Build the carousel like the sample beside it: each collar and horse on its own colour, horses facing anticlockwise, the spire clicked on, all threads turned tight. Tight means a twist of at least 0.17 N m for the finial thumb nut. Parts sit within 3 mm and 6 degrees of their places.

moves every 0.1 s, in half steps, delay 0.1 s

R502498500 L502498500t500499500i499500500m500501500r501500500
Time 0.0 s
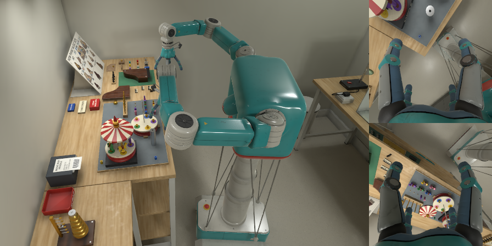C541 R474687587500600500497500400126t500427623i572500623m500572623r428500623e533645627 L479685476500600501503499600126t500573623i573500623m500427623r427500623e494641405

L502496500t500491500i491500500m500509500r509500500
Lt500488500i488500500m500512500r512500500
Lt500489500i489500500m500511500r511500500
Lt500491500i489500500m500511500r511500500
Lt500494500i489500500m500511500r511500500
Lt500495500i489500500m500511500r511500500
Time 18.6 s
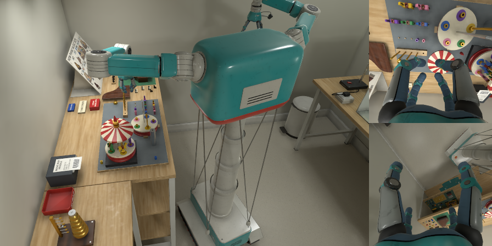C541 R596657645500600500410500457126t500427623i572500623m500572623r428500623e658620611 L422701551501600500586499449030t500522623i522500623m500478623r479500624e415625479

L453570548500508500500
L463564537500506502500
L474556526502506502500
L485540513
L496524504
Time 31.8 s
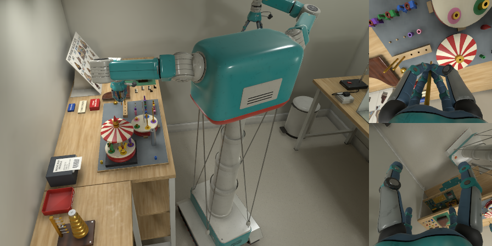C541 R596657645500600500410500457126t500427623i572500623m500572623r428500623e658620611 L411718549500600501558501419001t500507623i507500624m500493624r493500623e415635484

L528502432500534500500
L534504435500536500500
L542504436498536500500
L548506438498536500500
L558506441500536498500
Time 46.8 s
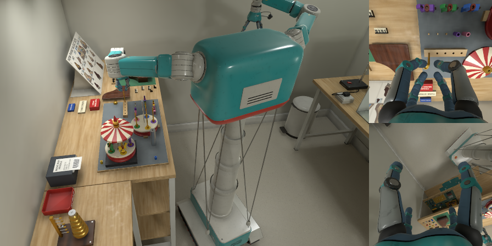C541 R596657645500600500410500457126t500427623i572500623m500572623r428500623e658620611 L408720582501600500582499443023t500518623i519500623m500482623r481500623e423645513

L500500498
hold
L500498498
hold
L500500498
L500518498
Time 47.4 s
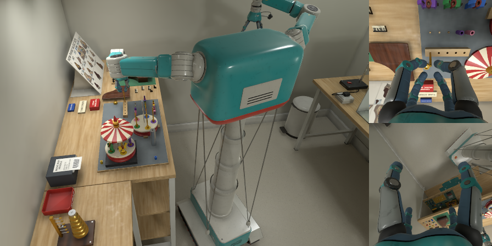C541 R596657645500600500410500457126t500427623i572500623m500572623r428500623e658620611 L408721582501600500582500443023t500518623i519500623m500482623r481500623e424646514

L502542498
L502558500
L500562500
L500552500
L500540498
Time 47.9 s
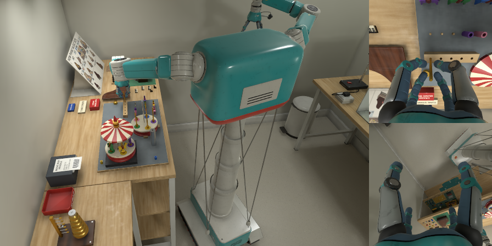C541 R596657645500600500410500457126t500427623i572500623m500572623r428500623e658620611 L408733582501600500582499443023t500518623i519500623m500482623r481500623e427653518

L500526498
L500514498
L500504498
hold
hold
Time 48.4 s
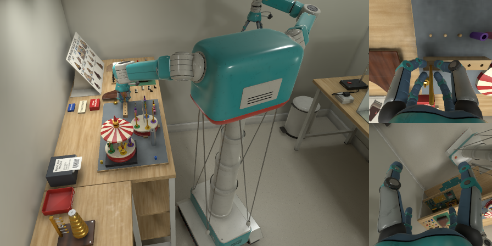C541 R596657645500600500410500457126t500427623i572500623m500572623r428500623e658620611 L408740582501600500582499443023t500518623i519500623m500482623r481500623e430657520

hold
Lt500494500i495500500m500505500r505500500
hold
L500496498502498500500t500494500i495500500r505500500
Lt500494500i494500500m500505500r506500500
L502498498500500500500t500494500i495500500m500505500r506500500
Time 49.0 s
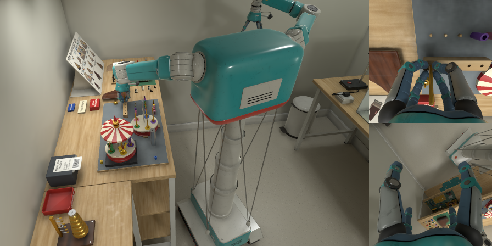C541 R596657645500600500410500457126t500427623i572500623m500572623r428500623e658620611 L407740582501600501583500444013t500512624i514500623m500486623r486500623e430657520

Lt500494500i494500500m500505500r506500500
Lt500494500i494500500m500505500r506500500
Lt500495500i494500500m500505500r506500500
Lt500499499i493500499m500501499r505500499
Lt500495497i495500497m500506497r506500497
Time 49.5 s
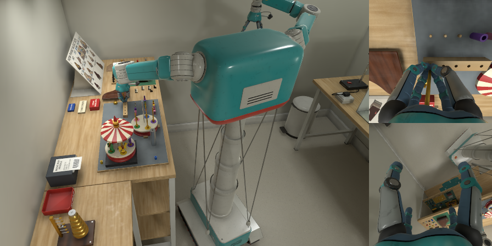C541 R596657645500600500410500457126t500427623i572500623m500572623r428500623e658620611 L408740582501600500582500443003t500506625i508500624m500490624r492500625e430657520

Lt500491494i490500493m500511493r511500493
Lt500489494i488500492m500514492r514500491
Lr513500492
L500488500t500491495
L500472500
L500448498500498500500
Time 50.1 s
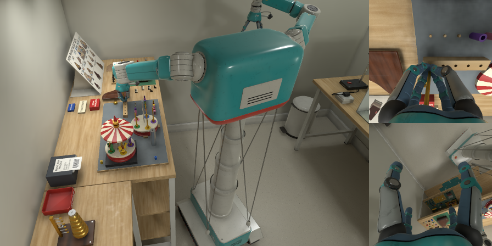C541 R596657645500600500410500457126t500427623i572500623m500572623r428500623e658620611 L408739582501600500582500443001t500505623i507500623m500491623r493500624e430656519

L502422496500494500500
L510414483500484500500
L520426462500474500500
L529448444500468500500
L534472435500466498500
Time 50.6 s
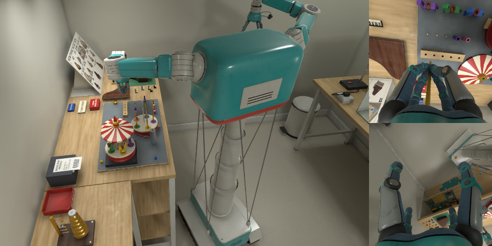C541 R596657645500600500410500457126t500427623i572500623m500572623r428500623e658620611 L410721577500600501590500456001t500505623i507500623m500491623r493500624e422646510

L534490435500464498500
L534498437500464500500
L534500439500464500500
L532502439500464498500
L532502439500464498500
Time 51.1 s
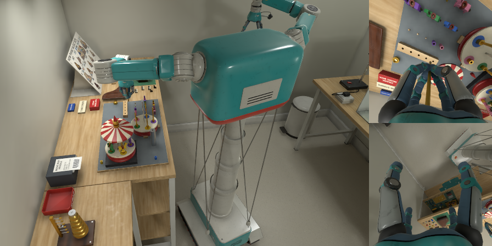C541 R596657645500600500410500457126t500427623i572500623m500572623r428500623e658620611 L419719560500600501599500488001t500505623i507500623m500491623r493500624e417640493

L534502439500464500500
L534502437500464500500
L534502431498466500500
L534506431498468500500
L534510437500472498500e501478462
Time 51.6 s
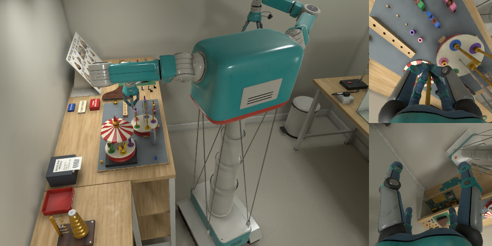C541 R596657645500600500410500457126t500427623i572500623m500572623r428500623e658620611 L428720542500600500598499521001t500505623i507500623m500491623r493500624e416636479

L526514452500480498500e502488476
L514518473500488500500
L505516490
hold
hold
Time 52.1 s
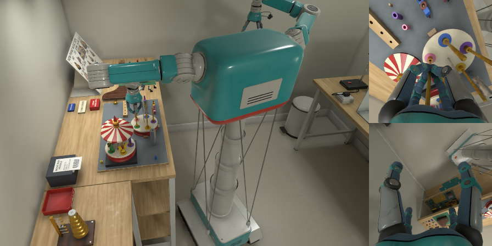C541 R596657645500600500410500457126t500427623i572500623m500572623r428500623e658620611 L433725534501600501594499533001t500505623i507500623m500491623r493500624e416634473

Li489499493r512499492
Li489499493r512499492
L500498500i489499493r512499492
L500500500i489499494r512499493
L500504498i490499494r512499493
L500506498i490499494r512499493
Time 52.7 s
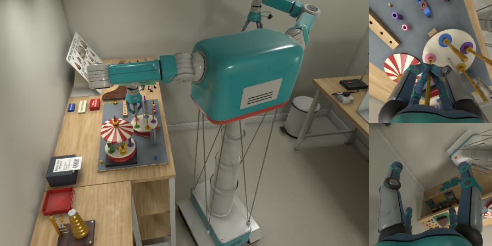C541 R596657645500600500410500457126t500427623i572500623m500572623r428500623e658620611 L433725534501600501594499533001t500505623i507500623m500491623r493500623e416634473

L500508498i489499494r512499493
L500508498i489498494r512499493
L502506498i490498494r512498493
L502506498i489498494r512498493
L502508498i489498494r512498493
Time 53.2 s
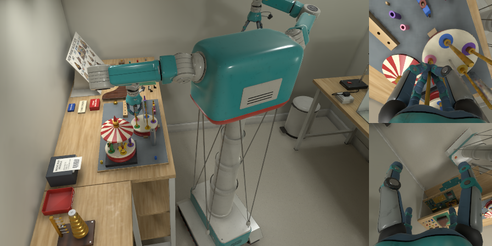C541 R596657645500600500410500457126t500427623i572500623m500572623r428500623e658620611 L433727534501600501594499533001t500505623i507500623m500491623r493500623e416636473

L502508498i490498494r512498493
L502506500i490498494r512498493
Li490498494r512498493
Li490498494m500514492r512498493
L500496498i490498494r512498493
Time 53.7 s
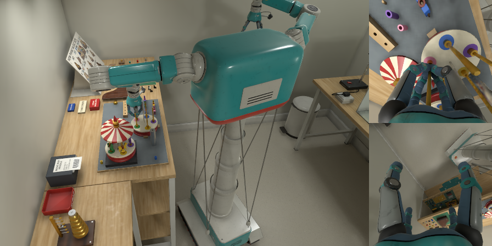C541 R596657645500600500410500457126t500427623i572500623m500572623r428500623e658620611 L433730534501600501594499533001t500505623i507500623m500491623r493500623e416638474

Li490498494r512498493
Lt500496498i495499498m500507497r506499497
Lt500499500i499500500m500501500r501500500
Lt500502500i501500500m500498500r498500500
Lt500503500i503500500m500497500r497500500
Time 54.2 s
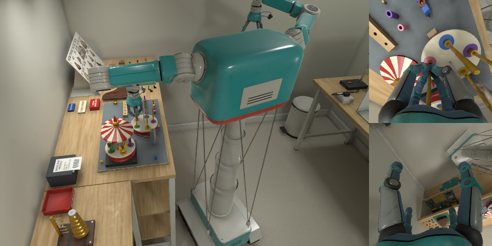C541 R596657645500600500410500457126t500427623i572500623m500572623r428500623e658620611 L433730534501600501594499533002t500506624i508500623m500490624r492500623e416637474

Lt500504499i504500499m500496499r496500499
L500496500t500509499i508500499m500492499r493500499
L500488500t500511500i509500500m500492500r491500500
L500474498m500495500
L502452498t500504500
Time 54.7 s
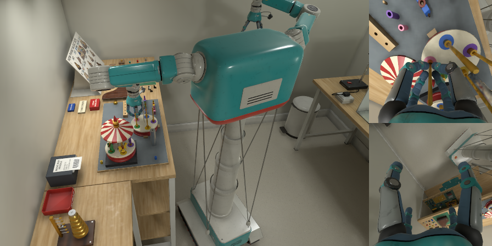C541 R596657645500600500410500457126t500427623i572500623m500572623r428500623e658620611 L433729534501600501594499533017t500514623i514500622m500484623r486500623e416637474

L502426498r498500500
L500414502500498500500
L499422506500494500500
L496448524500488500500
L490480547500480500500
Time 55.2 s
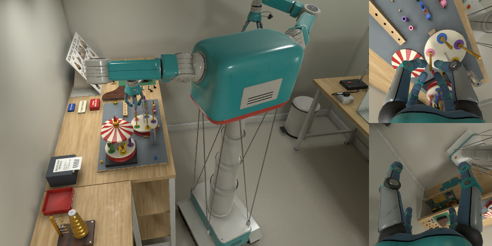C541 R596657645500600500410500457126t500427623i572500623m500572623r428500623e658620611 L433711535501600501594499535023t500518623i519500623m500482623r481500623e416627470

L484510563500474500500
L484534565500468500500
L487546559500466500500
L487552551500466500500
L488556547500466500500
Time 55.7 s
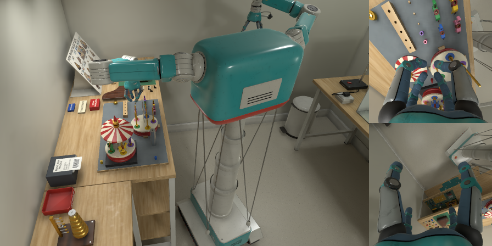C541 R596657645500600500410500457126t500427623i572500623m500572623r428500623e658620611 L429715550501600501582499558023t500518623i519500623m500482623r481500623e415636483

L490560545500464502500
L490562541502468502500
L491562535502474500500e516542544
L494550524500482500500
L497532512500490502500
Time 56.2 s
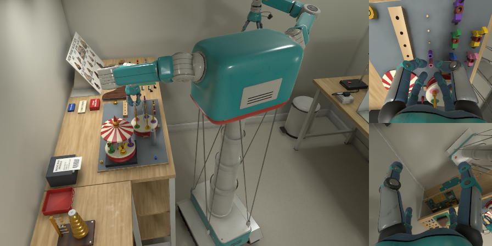C541 R596657645500600500410500457126t500427623i572500623m500572623r428500623e658620611 L426732562501600500561499580023t500518623i519500623m500482623r481500623e419649495

L500518504
hold
L502498498502500500500
hold
hold
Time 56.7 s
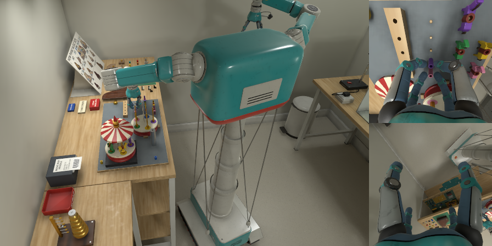C541 R596657645500600500410500457126t500427623i572500623m500572623r428500623e658620611 L426738564501600501557499582023t500518623i519500623m500482623r481500623e420653498

L500510498
L500520498
L502522498
L502516498
hold
